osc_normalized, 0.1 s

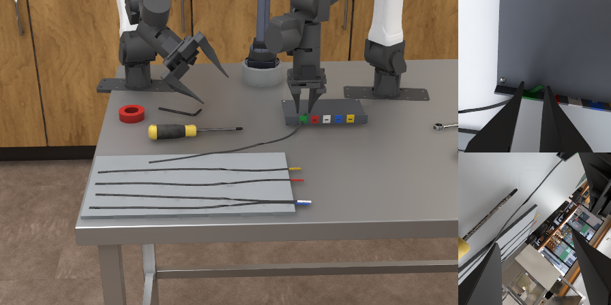R 253 -93 81, 46 75 -47, -42 65 63, 75. L 231 106 28, 17 2 -98, -12 99 0, 23. Camera 1754 105 754, -87 -9 -48, -10 99 -1

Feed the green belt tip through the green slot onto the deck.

[0.000, 0.000, 0.000, 0.000, 0.000, 0.000, -1.00, 0.000, 0.000, -0.009, -0.006, -0.002, -0.006, 0.40]
